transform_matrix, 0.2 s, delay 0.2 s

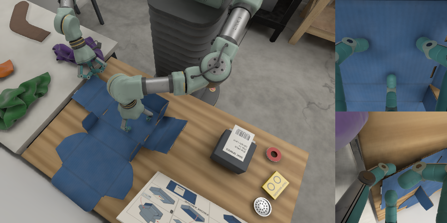R 494 -244 16, 24 43 -87, 42 76 49, 9, tips 0 0 147, 16 10 108, -16 9 108. L 577 32 16, 0 0 -100, -47 88 0, 79, tips 0 50 146, 40 -23 145, -41 -23 145. Base. Camera 765 308 731, -36 -23 -90, -51 86 -1
right matrix: -0.874 0.425 0.237 0.494 0.487 0.763 0.426 -0.244 0.000 0.488 -0.873 0.016; gripper: 0.009; thumb: 0.000 0.000 0.147; index: 0.016 0.010 0.108; middle: -0.016 0.009 0.108
left matrix: -0.880 -0.475 0.003 0.577 -0.475 0.880 0.001 0.032 -0.004 -0.001 -1.000 0.016; gripper: 0.079; thumb: 0.000 0.050 0.146; index: 0.040 -0.023 0.145; middle: -0.041 -0.023 0.145
base: 0.000 0.000 0.000

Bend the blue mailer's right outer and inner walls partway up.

right matrix: -0.873 0.419 0.250 0.511 0.488 0.747 0.451 -0.221 0.002 0.516 -0.857 0.088; gripper: 0.010; index: 0.016 0.009 0.109; middle: -0.016 0.009 0.109
left matrix: -0.880 -0.474 -0.003 0.574 -0.474 0.880 -0.001 0.033 0.003 0.000 -1.000 -0.002; gripper: 0.082; thumb: 0.000 0.049 0.147; index: 0.041 -0.024 0.147; middle: -0.042 -0.025 0.146
base: 0.000 0.000 0.001
